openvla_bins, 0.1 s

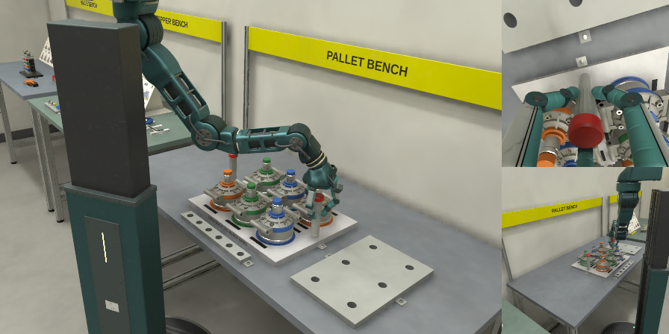R 196 133 1351, -2 91 41, -99 -6 8, 21, tips 0 -19 152, 17 10 152, -16 9 152. Base. Camera 764, 2 -91 -41

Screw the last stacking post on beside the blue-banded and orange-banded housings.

128 127 127 129 101 121 40 128 127 128 129 129 128 127 129 128 128 128 128
